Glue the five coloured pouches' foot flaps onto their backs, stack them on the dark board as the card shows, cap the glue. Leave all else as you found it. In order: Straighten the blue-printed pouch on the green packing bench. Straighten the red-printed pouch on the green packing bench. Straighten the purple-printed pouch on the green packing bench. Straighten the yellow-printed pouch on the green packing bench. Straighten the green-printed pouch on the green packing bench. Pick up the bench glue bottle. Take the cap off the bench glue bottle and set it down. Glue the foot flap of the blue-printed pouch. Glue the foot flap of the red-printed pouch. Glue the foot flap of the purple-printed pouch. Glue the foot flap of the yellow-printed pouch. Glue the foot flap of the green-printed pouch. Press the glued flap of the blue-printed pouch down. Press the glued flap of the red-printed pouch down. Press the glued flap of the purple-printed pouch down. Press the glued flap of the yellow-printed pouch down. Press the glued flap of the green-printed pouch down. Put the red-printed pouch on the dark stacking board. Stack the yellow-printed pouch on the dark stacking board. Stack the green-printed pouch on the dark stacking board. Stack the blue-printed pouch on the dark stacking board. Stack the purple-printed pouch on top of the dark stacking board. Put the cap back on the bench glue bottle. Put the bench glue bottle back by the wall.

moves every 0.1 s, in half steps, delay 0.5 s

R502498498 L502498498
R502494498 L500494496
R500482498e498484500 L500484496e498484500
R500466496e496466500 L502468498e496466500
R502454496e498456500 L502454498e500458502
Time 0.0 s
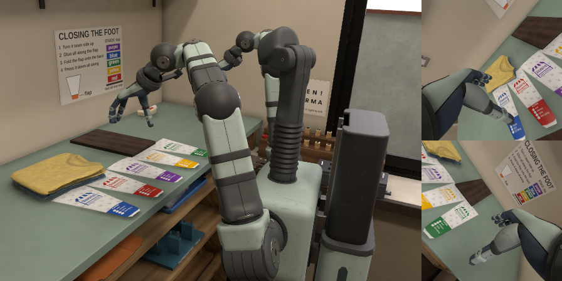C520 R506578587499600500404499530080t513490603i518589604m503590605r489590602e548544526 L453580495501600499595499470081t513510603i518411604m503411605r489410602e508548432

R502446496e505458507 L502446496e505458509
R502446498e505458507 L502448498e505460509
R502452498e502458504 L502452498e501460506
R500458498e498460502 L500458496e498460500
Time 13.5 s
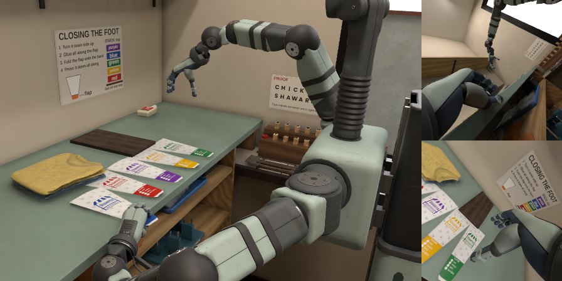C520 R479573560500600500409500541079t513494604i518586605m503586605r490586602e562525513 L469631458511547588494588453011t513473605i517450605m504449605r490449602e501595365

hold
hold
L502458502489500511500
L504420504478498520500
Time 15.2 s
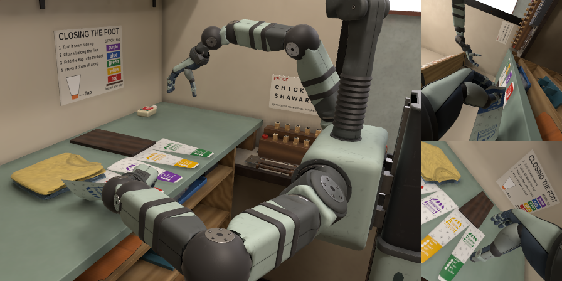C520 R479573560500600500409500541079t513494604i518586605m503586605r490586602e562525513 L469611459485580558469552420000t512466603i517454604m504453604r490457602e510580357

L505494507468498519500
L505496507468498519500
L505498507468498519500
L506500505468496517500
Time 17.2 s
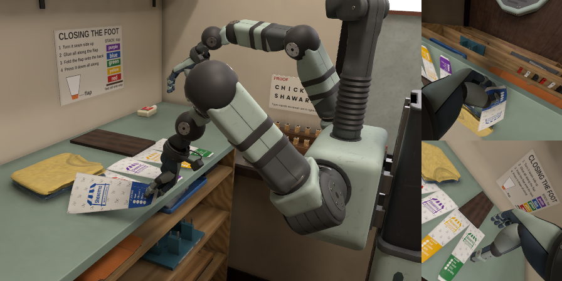C520 R479573561500600500409500541079t513494604i518586605m503586605r490586602e562526513 L470616460431557455483427434000t512466603i517454604m504453604r490457602e506534412

L502502496t500506501i500496501m500496501r500495500
L500504498t500507500i500495500m500495500r500492500
L500506500t500501500i500499500m500499500r499492501
L500504500t500504500i500497500m500497500r500491500
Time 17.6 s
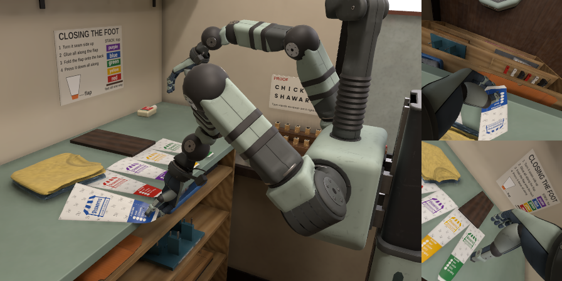C520 R479573561500600500409500541079t513494604i518586605m503586605r490586602e562526513 L470629460429541443488413452000t513466603i517454604m504453604r490457602e503540433

L500504500t500506500i500494500m500494500r499485502
Lr499483502
Lr499481502
hold
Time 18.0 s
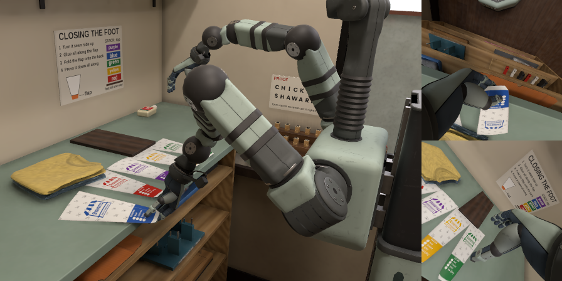C520 R479573560499600500409499541079t513494604i518586605m503586605r490586602e562526513 L470630460428541444488413452012t513473604i518448605m504448605r490451601e503541433

Lr499480503
Lr499487502
L509498515
L534494547r498491502
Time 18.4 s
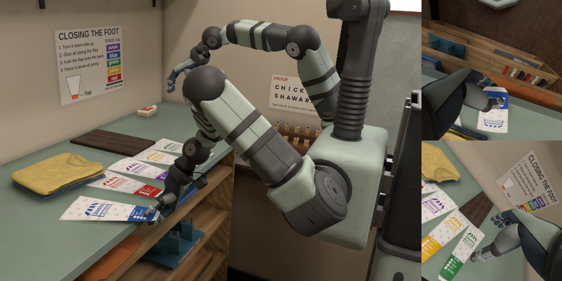C520 R479573560499600500409499541079t513494604i518586605m503586605r490586602e562526513 L470630460428541444489413451023t512478604i518443605m504443605r490451599e503541433

L544476564502500498500r498492502e545480554
L528442543507498495500r499501502
L503426514513494489500r500509500
L484448495520492482500r501512499
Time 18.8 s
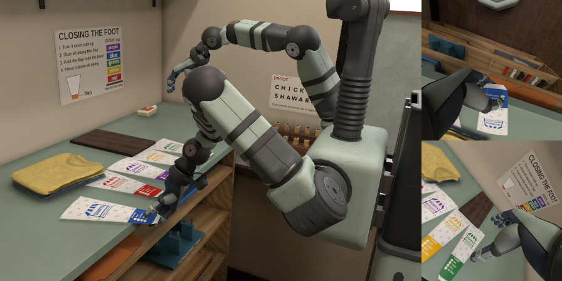C520 R479573561500600500409500541079t513494604i518586605m503586605r490586602e562526513 L470631460428541444488413452026t512480604i518442605m504441605r491438600e502541433

L475474492526490478500
L470488493528490477500
L474494496528490477500r500502500
L474496494528490477500
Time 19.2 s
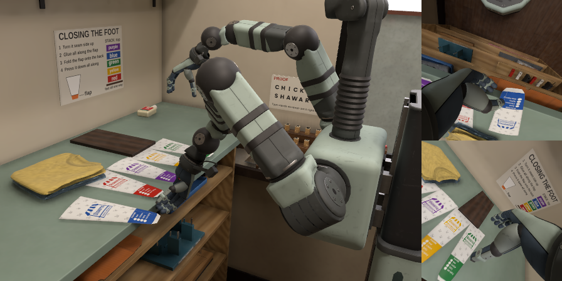C520 R479573561500600500409500541079t513494604i518586605m503586605r490586602e562526513 L476625470429543444487414450026t512480604i518442605m504441605r489428603e510536439

L475498492528490477500
L473500491528490477500
L472500493528490477500
L472500493526490476500
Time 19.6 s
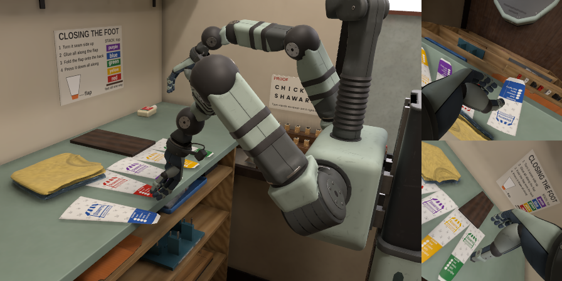C520 R479573560500600500409500541079t513494604i518586605m503586605r490586602e562526513 L472618469441563449479427435026t512480604i518442605m504441605r490440602e506535424

L475500492526490476500
L475500492528490477500
L472500493528490477500
L472500493528490477500
